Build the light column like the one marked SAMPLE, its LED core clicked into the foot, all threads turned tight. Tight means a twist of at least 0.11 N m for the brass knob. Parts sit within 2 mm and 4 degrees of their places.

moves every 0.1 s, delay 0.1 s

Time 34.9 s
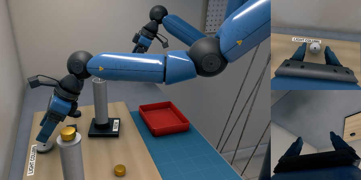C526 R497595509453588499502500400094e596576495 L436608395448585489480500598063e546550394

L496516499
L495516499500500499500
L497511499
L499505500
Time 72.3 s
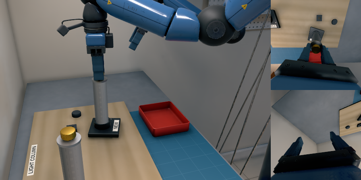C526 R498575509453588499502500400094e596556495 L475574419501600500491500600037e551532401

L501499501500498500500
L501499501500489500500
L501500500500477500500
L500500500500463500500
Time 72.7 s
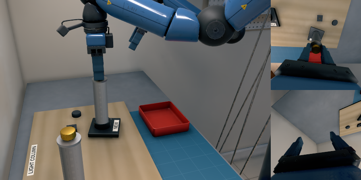C526 R497575509453588499502500400094e596556495 L475574419501600500484500599037e551533402

L500500500500452500500
L500500500500448500500
L500500500500447500500
L500499500500446500500
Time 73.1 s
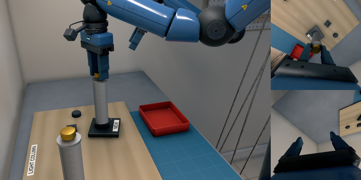C526 R497575509453588499502500400094e596556495 L475574419501600501426500567037e551533401

L500499500500447500500
L500499500499447500500
L500500500499447500500
L500500500500447500500
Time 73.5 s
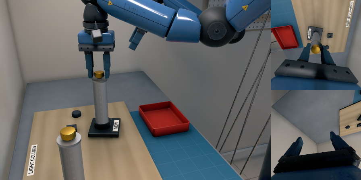C526 R498575509453588499502500400094e596556495 L475574419500600501400500492037e551533401

L500500500501447500500
L500499500500447500500
L500499500500447500500
L500499500500447500500
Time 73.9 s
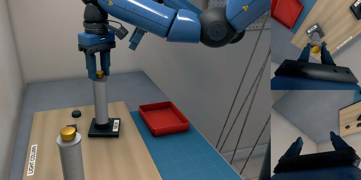C526 R497575509453588499502500400094e596556495 L475574419499600501438500422037e551533401

L500500500500447500500
L500500500500447500500
L500500500500447500500
L501500500500446500500
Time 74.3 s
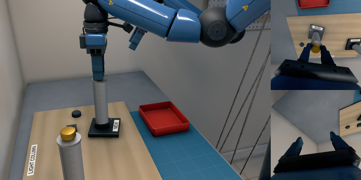C526 R497575509453588499502500400094e596556495 L475574419499600500514500401037e551533401

L501499500500446500500
L500499500500447500500
L500500500500447500500
L500500500500447500500
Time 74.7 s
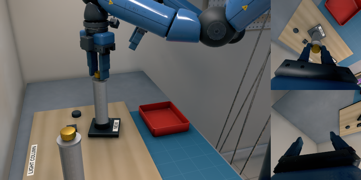C526 R497575509453588499502500400094e596556495 L475574419500600499582500443037e551533402

L500500499500447500500
L501500499500447500500
L501500500500449500500
L500500500500459500500
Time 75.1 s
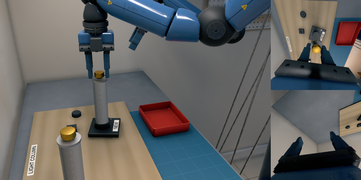C526 R497575509453588499502500400094e596556495 L475574419500600499598500521037e551533402

L500499500500470500500
L500499500500484500500
hold
hold
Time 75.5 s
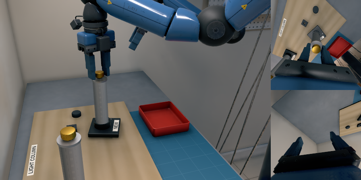C526 R497575509453588499502500400094e596556495 L475573419501600499577500563037e551533402

L501500500500500500484
hold
hold
hold
hold
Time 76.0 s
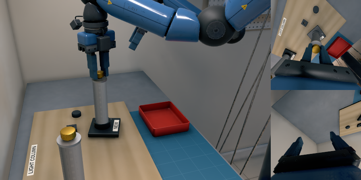C526 R498575509453588499502500400094e596556495 L475574419501600499577500564027e551533402

hold
L500500500500500500493
L500500500500500500504
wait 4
L499500500500512500500
L499500500500525500500
L500500500500537501500
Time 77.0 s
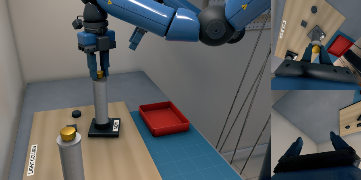C526 R498575509453588499502500400094e596556495 L475574419501600499585500553027e551533402

L500500500500547501500
L499500500500552500500
L499500500500553500500
L500500500500553500500
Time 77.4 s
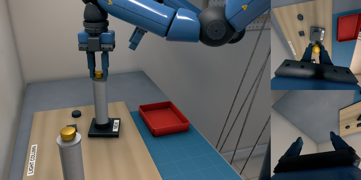C526 R497575509453588499502500400094e596556495 L475574419500600499599500484027e551533402

L500500500500554500500
L500500500500554500500
L500500500500553500500
L500500500500553500500
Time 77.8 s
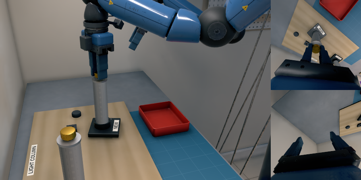C526 R497575509453588499502500400094e596556495 L475574419499600499556500417027e551533402

L500500500500553500500
L500500500500553500500
L500500500500553500500
L500500500500553500500
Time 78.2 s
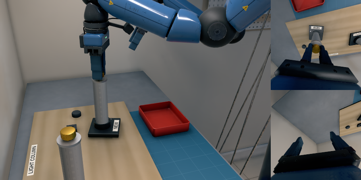C526 R498575509453588499502500400094e596556495 L475574419499600500478500402027e551533401

L500500499500553500500
L500500499500554500500
L500500499500554500500
L500500499500553500500
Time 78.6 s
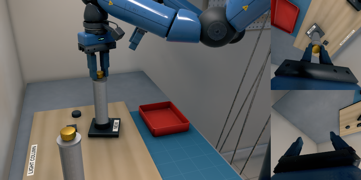C526 R498575509453588499502500400094e596556495 L475574419500600501413500450027e551533401

L500500499500553500500
L500500499500553500500
L500500499500553500500
L500500499500553500500
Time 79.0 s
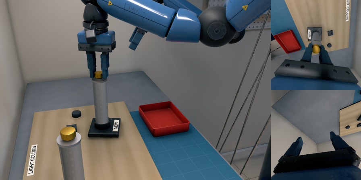C526 R498575509453588499502500400094e596556495 L475574419500600501404500528027e551533401

L500500499500553500500
L500500499500553500500
L500500499500552500500
L500500499500542500500
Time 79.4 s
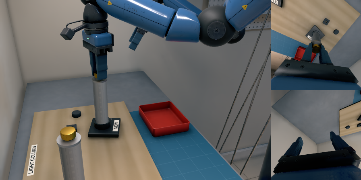C526 R498575509453588499502500400094e596556495 L476574419501600501455500589027e551533401

L500500499500530500510
L499500500500516500500
hold
hold
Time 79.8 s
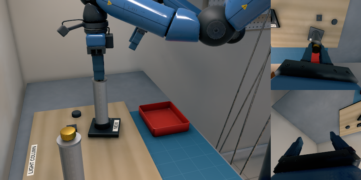C526 R498575509453588499502500400094e596556495 L475574419501600500491500600034e551533401

L501500500500498500500
L501500500500489500500
L501500500500477500500
L500500500500463500500
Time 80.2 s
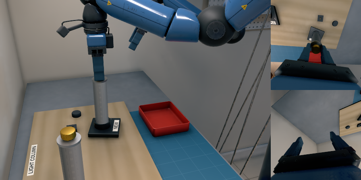C526 R497575509453588499502500400094e596556495 L475574419501600500479500598037e551533401

L500500500500452500500
L500500500500448500500
L500500500499447500500
L500499500499447500500
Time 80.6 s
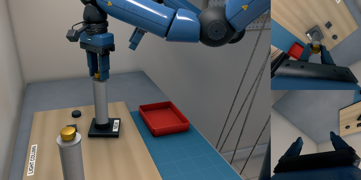C526 R497575509453588499502500400094e596556495 L475574419501600501419500559037e551533401

L500499500500447500500
L500500500500447500500
L500500500500447500500
L500500500500447500500
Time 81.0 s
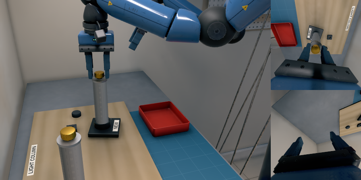C526 R497575509453588499502500400094e596556495 L475574419500600501402500482037e551533401

L500499500500446500500
L500499500500447500500
L501500500500447500500
L501500500500447500500
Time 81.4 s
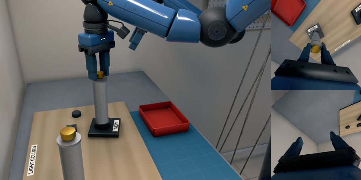C526 R497575509453588499502500400094e596556495 L475574419500600500446500416037e551533401

L500499500500447500500
L500499500500447500500
L500500500500447500500
L500500500500447500500
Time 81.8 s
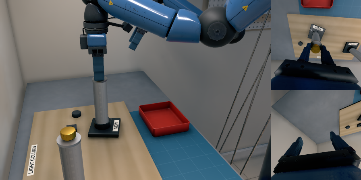C526 R497575509453588499502500400094e596556495 L475574419499600500525500403037e551533401

L500499500500447500500
L500499500500447500500
L500500500500447501500
L501500500500447501500
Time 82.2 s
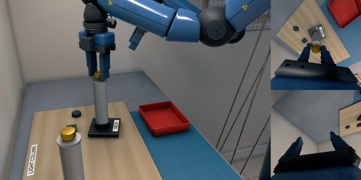C526 R497575509453588499502500400094e596556495 L475574419500600499587500452037e551533402

L501500500500447500500
L500500500500447500500
L500500500500448500500
L500500500500458500500
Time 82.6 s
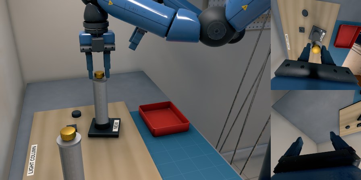C526 R497575509453588499502500400094e596556495 L475574419500600499595500530037e551533402

L500499500500470500500
L501499500500484500500
hold
hold
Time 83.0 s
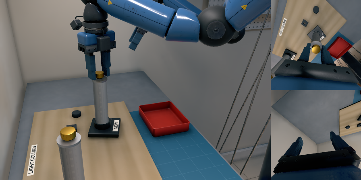C526 R497575509453588499502500400094e596556495 L475574419501600499577500564037e551533402

L500500500500500500484
hold
hold
hold
hold
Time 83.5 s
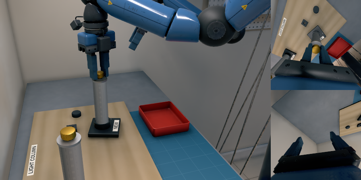C526 R497575509453588499502500400094e596556495 L475574419501600499577500564027e551533402

hold
L500500499500500500494
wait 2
L500500500500512500500
L500500500500525500500
L500500500500537500500
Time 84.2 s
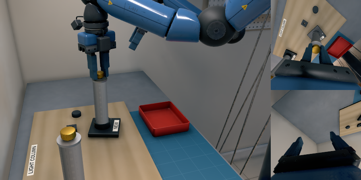C526 R498575509453588499502500400094e596556495 L475574419500600499582500558027e551533402

L500500500500548500500
L500500499500552500500
L500500499500553500500
L500500500500553500500
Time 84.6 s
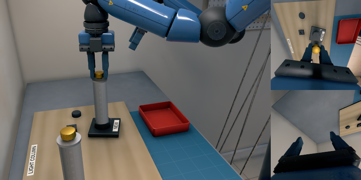C526 R497575509453588499502500400094e596556495 L475574419500600499600500494027e551533402

L500500500500553500500
L500500500500554500500
L500500500500553500500
L500500500500553500500
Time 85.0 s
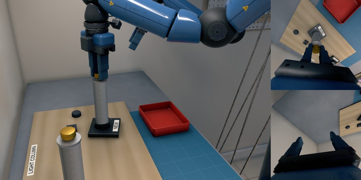C526 R497575509453588499502500400094e596556495 L475574419499600500564500423027e552534401

L500500500500553500500
L500500500500553500500
L500500500500554500500
L500500500500553500500
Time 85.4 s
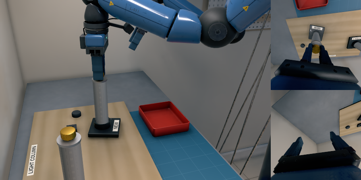C526 R498575509453588499502500400094e596556495 L475574419499600501488500401027e552534401

L500500500500553500500
L500500500500553500500
L500500500500553500500
L500500500500553500500
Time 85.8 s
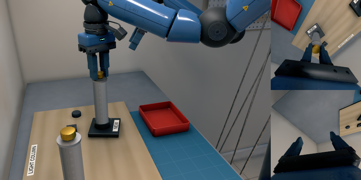C526 R498575509453588499502500400094e596556495 L475574419500600501419501441027e551533401

L500500499500554500500
L500500499500554501500
L500500500500553501500
L500500500500553500500
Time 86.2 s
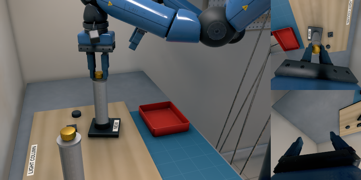C526 R498575509453588499502500400094e596556495 L475574419500600501402500519027e551533401

L500500500500553500500
L500500500500553500500
L500500500500552500500
L500500499500542500500
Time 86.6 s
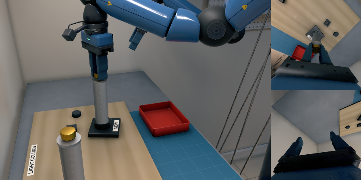C526 R497575509453588499502500400094e596556495 L475574419501600500446500584027e551533401

L500500499500530500510
L500500500500516500500
hold
hold
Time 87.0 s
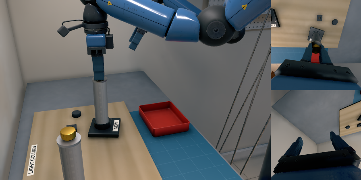C526 R498575509453588499502500400094e596556495 L475574419501600500491500600027e551533402

hold
L500500500
L500500500500498500500
L500499500500490500500
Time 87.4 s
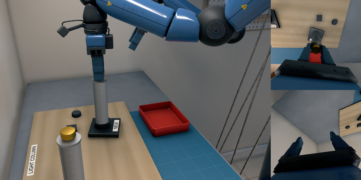C526 R497575509453588499502500400094e596556495 L475574419501600500491500600037e551533402

L500499500500478500500
L500500500500465500500
L501500500500456501500
L501500500500452500500
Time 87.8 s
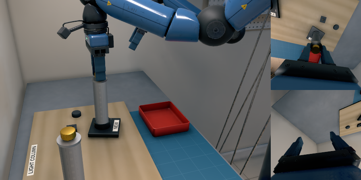C526 R497575509453588499502500400094e596556495 L475574419501600500459500591037e551533402

L500500500500450500500
L500499500500450500500
L500500500500450500500
L500500500500450500500
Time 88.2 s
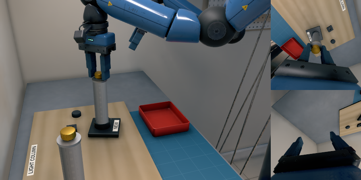C526 R497575509453588499502500400094e596556495 L475574419500600501408500539037e551533401

L500500500500450500500
L500499500500450500500
L500499500500451500500
L500499500500451500500
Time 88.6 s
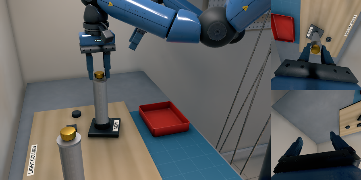C526 R497575509453588499502500400094e596556495 L475574419500600501407500464037e551533401

L500500500500450500500
L500500500500450500500
L501500500500450500500
L501499500500450500500
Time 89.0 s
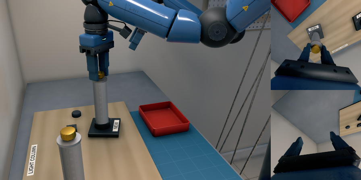C526 R497575509453588499502500400094e596556495 L475574419499600500449500414037e552533401

L500499500500451500500
L500500500500451500500
L500500500500450500500
L500500499500450500500
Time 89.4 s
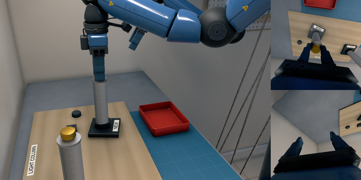C526 R497575509453588499502500400094e596556495 L475574419499600500532500405037e552533402

L500499499500452500500
L500499500500461500500
L500500500500472500500
L501500500500485500500
